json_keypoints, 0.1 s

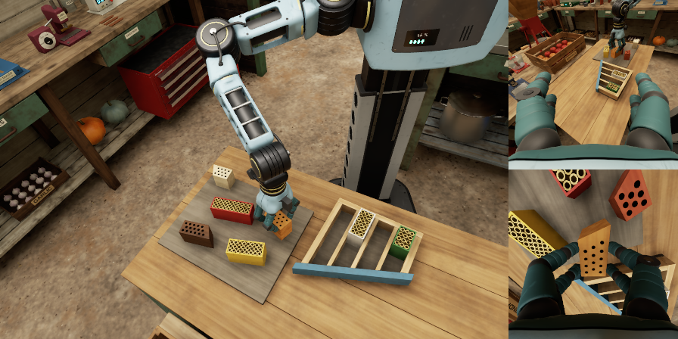R 396 -395 107, 0 0 -100, -68 73 0, 35, tips 19 -25 130, 19 26 131, -19 26 131, -19 -25 131. L 516 132 340, 8 -93 -36, -99 -4 -12, 112, tips 19 66 131, 19 -66 131, -19 -66 131, -19 66 131. Base. Camera 830 -352 824, -64 -11 -76, -3 99 -13
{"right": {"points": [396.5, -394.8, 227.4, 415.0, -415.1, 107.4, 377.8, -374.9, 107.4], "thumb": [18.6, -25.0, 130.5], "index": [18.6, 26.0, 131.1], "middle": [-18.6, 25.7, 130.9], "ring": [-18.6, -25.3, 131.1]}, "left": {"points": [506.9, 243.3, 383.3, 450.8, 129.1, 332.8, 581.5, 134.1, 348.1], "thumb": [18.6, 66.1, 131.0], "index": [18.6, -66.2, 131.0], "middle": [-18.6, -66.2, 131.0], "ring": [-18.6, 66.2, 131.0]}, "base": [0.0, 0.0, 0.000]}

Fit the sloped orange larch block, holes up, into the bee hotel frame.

{"right": {"points": [402.3, -386.6, 268.7, 417.7, -399.2, 148.7, 386.7, -374.2, 148.8], "thumb": [18.6, -15.5, 127.8], "index": [18.6, 10.0, 126.7], "middle": [-18.6, 10.1, 126.4], "ring": [-18.6, -10.2, 126.7]}, "left": {"points": [506.4, 243.5, 383.5, 450.4, 129.3, 332.9, 581.1, 134.4, 348.2]}}
